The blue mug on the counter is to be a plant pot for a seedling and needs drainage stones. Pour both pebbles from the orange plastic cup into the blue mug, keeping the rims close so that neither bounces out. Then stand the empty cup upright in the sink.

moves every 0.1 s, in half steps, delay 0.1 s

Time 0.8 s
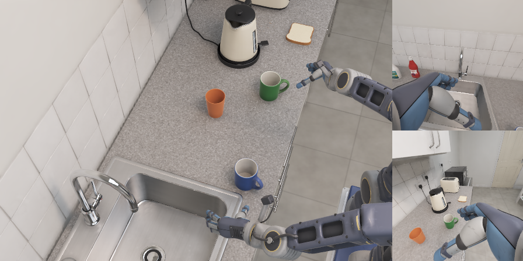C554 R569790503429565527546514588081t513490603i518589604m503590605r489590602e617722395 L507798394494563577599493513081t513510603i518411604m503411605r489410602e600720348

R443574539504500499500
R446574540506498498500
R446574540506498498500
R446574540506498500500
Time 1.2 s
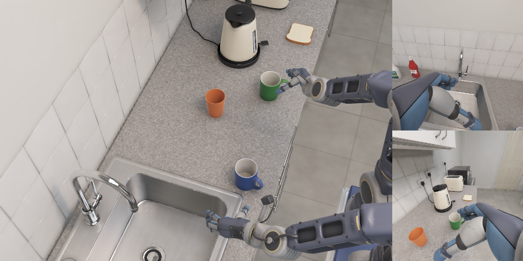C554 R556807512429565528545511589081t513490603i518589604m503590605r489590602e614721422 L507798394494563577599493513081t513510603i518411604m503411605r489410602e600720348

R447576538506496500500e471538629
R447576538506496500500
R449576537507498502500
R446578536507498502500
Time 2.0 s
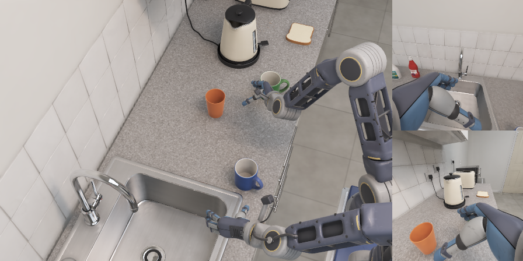C554 R531841529427562530540502591081t513490603i518589604m503590605r489590602e597744471 L507798394494564577599493513081t513510603i518411604m503411605r489410602e600720348

R467548521505498503500
R479530513
R490514507e495520516
hold
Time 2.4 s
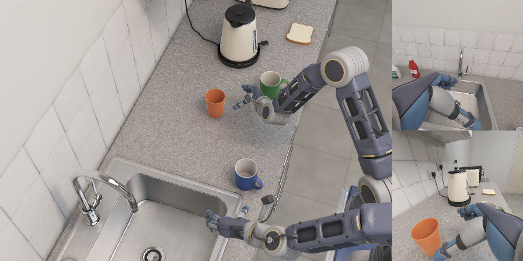C554 R525851534426560531539500592081t513490603i518589604m503590605r489590602e591756480 L507798394494564577599493513081t513510603i518411604m503411605r489410602e600720348

hold
hold
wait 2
R503494497
hold
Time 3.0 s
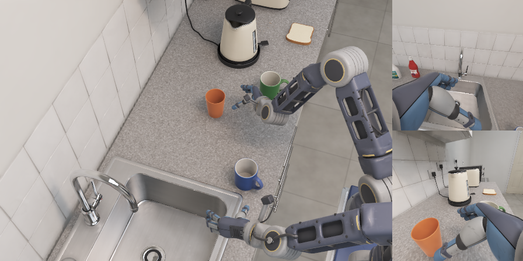C554 R524851534426560531539500592081t513490603i518589604m503590605r489590602e591757481 L507798394494564577599493513081t513510603i518411604m503411605r489410602e600720348

hold
R500500500
R489510506
R474520510
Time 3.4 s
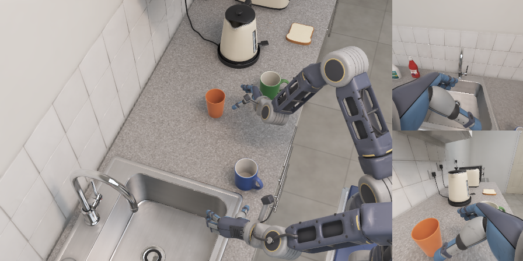C554 R524851534426560531539500592081t513490603i518589604m503590605r489590602e591756481 L507798394494564577599493513081t513510603i518411604m503411605r489410602e600720348

R459530515
R449536518
R452538519
R455536518
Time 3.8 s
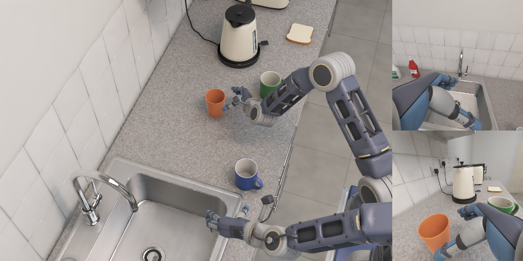C554 R514858538426560531539500592081t513490603i518589604m503590605r489590602e584764484 L507798394494564577599493513081t513510603i518411604m503411605r489410602e600720348

R459532517
R462528514
R474520510
R483512505
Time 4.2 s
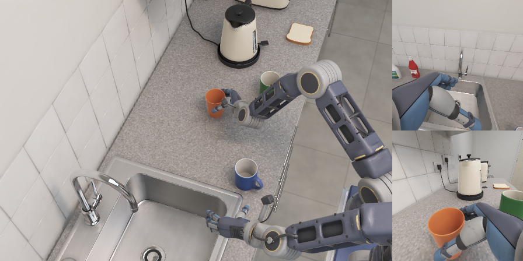C554 R505866542426560531539500592081t513490603i518589604m503590605r489590602e577774486 L507798394494564577599493513081t513510603i518411604m503411605r489410602e600720348

R494504502
hold
R502498499
hold
Rt500505501i500495501m500495500r500495500
hold
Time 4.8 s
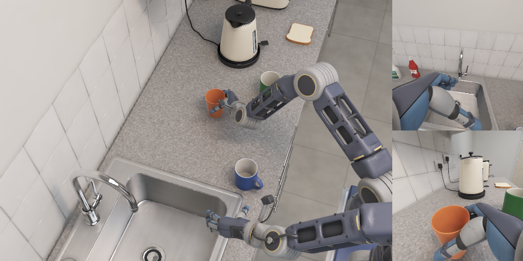C554 R504867542426560531539500592081t513490603i518589604m503590605r489590602e575777486 L507798394494564577599493513081t513510603i518411604m503411605r489410602e600720348

Ri500494501m500495500r500495500
Rt500506500i500495500m500495500r500495500
Rt500506500i500495500m500495500r500495500
Rt500505500i500496500m500495500r500495500
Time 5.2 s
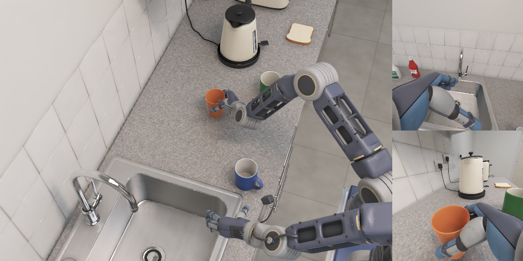C554 R504867542426560531539500592074t513496604i518582606m503584605r490584602e575777486 L507798394494564577599493513081t513510603i518411604m503411605r489410602e600720348

Rt500505500i500496500m500495500r500495500
Rt500503500i500501500m500495500r500495500
Rt500501500i500501500m500495500r500495500
Rt500502500i500499500m500499500r500496500
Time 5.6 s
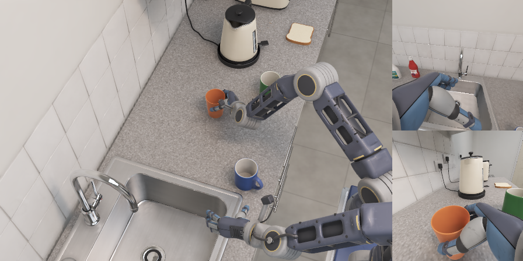C554 R504867542426560531539500592065t513500604i518579605m503578605r490577602e575777486 L507798394494564577599493513081t513510603i518411604m503411605r489410602e600720348

Rt500509501i500495501m500498500r500497500
Rt501517501i500491501m500497500
R501496497t501521500i500490501m500495500
R505484494t501519499i500490500r500497500
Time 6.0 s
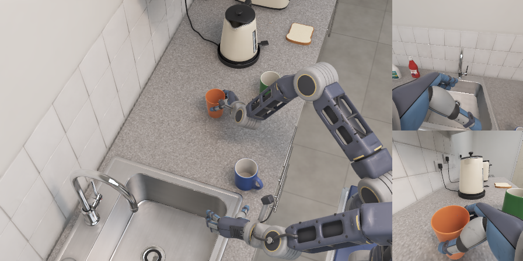C554 R504867542426560531539500592063t513502605i518578606m503577605r490574602e575777486 L507798394494564577599493513081t513510603i518411604m503411605r489410602e600720348

R508470487501500497500
R519458473503500489500e509456481
R527454458506498479500t500518499m500494499e502442466
R532458448508498472500e494438456
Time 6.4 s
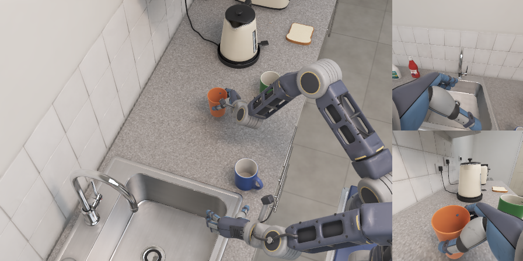C554 R507861538430564532539497592062t513503605i518578605m503577605r489573602e577771483 L507798394494564577599493513081t513510603i518411604m503411605r489410602e600720348

R536466440509498468500
R540474435510498465500
R543478430509496463500
R544480425509496463500
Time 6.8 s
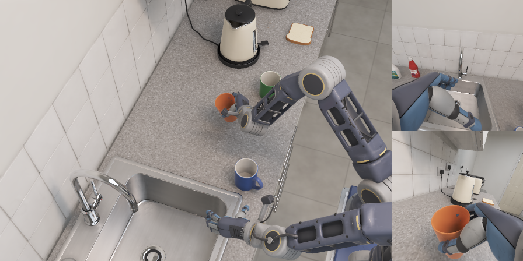C554 R515855525447577536534481592062t513502605i518577605m503577605r489573602e575758473 L507798394494564577599493513081t513510603i518411604m503411605r489410602e600720348

R544482425509498463500
R544484425509498463500
R546484425510498465500
R547486422510498465500e489478457
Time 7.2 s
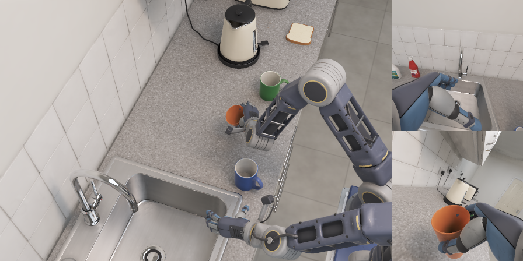C554 R525851509468586540525466591062t513502605i518577605m503577605r489573602e572749461 L507798394494564577599493513081t513510603i518411604m503411605r489410602e600720348

R545486423509498463500e489482459
R545488423509498463500
R542490420510496465500
R542490420510496465500
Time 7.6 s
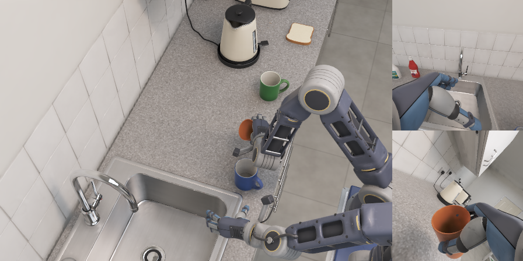C554 R535849492491588547512455588062t513502605i518577605m503577605r489573602e569745452 L507798394494564577599493513081t513510603i518411604m503411605r489410602e600720348

R542492420510498465500
R538494427509498468500
R531496438506498473500
R522498455504500480500
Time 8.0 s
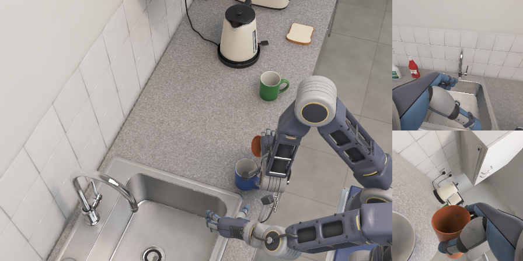C554 R544847476511584553498447585062t513502605i518577605m503577605r489573602e564744442 L507798394494564577599493513081t513510603i518411604m503411605r489410602e600720348

R514498472503500489500
R507498487503500495500
R503498495
hold
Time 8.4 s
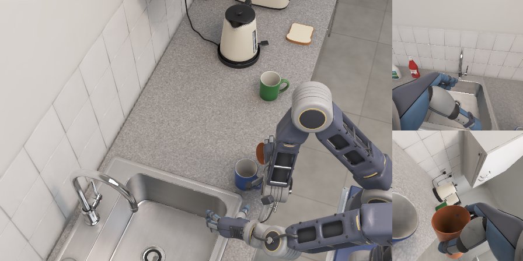C554 R547847470517582554493446584062t513502605i518577605m503577605r489573602e561745438 L507798394494563577599493513081t513510603i518411604m503411605r489410602e600720348

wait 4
R502500499
hold
hold
hold
R497498499502500493500t499518499m501495500
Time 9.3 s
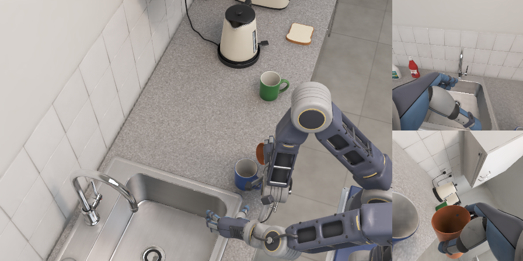C554 R547848470517582554493446584062t513502605i518577605m503577605r489573602e561745438 L507798394494563577599493513081t513510603i518411604m503411605r489410602e600720348

R491498497504500486500e486514502
R483500493507500477500e477522499
R478500490510500472500e470528493
R477500488511500469500
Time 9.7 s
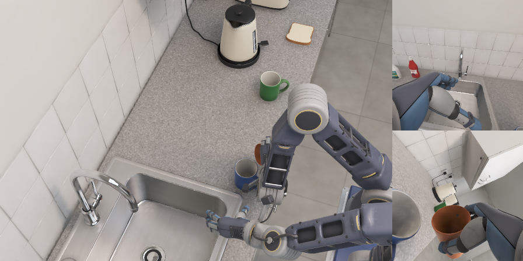C554 R545847470526578557488444582062t512502604i518577605m504577605r489573602e558748438 L507798394494563577599493513081t513510603i518411604m503411605r489410602e600720348

R478500490511500469500
R481500491510500472500
R485500492508500472500
R488500495509500474500
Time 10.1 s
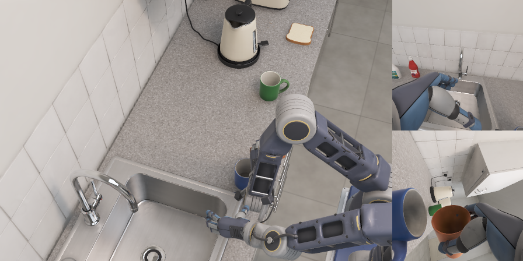C554 R540848468543566562475443578062t512502604i518577605m504577605r489573602e551755435 L507798394494564577599493513081t513510603i518411604m503411605r489410602e600721348

R488498495509500476500
R490498495509500476500e479520479
R490498495509500476500e479518467
R491500497507500477500e479518460
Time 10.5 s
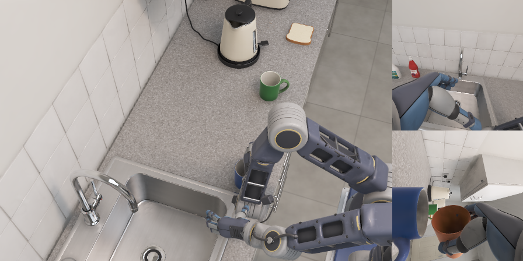C554 R537847467554552566464444574062t512502604i518577605m504577605r489573602e546760432 L507798394494564577599493513081t513510603i518411604m503411605r489410602e600720348

R491500497507500477500e480518458
R490498495507500477500e482520457
R490498495508498479500e485518461
R494498495505498484500e488516474
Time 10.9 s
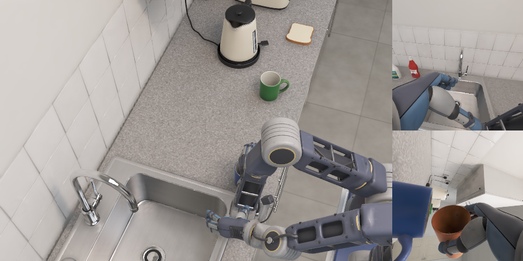C554 R535847467563537568454447571062t512502604i518577605m504577605r489573602e542764423 L507798394494564577599493513081t513510603i518411604m503411605r489410602e600720348

R497500497503500491500
hold
R502498499
R502496499500500500500
